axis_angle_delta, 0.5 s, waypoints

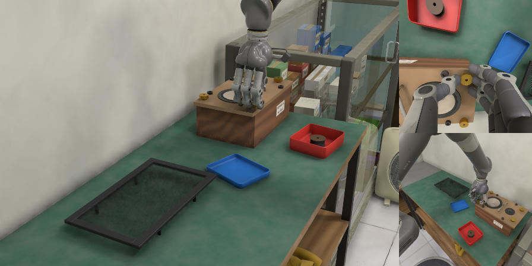R 573 -200 149, 2 7 -100, 28 96 7, 23, tips 0 -22 176, 30 15 176, 0 24 179, -30 17 177. Base. Camera 378 1218 683, 22 -88 -41, -97 -24 -1

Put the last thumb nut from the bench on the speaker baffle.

position: -0.2 0.2 0.0; rotation: 0.00 0.00 -1.00 59.8; gripper: 0.8; thumb: 0.0 0.7 -0.2; index: 0.0 0.0 0.0; middle: 0.0 -1.2 -0.4; ring: 0.0 0.0 0.0
base: 0.0 0.0 0.0
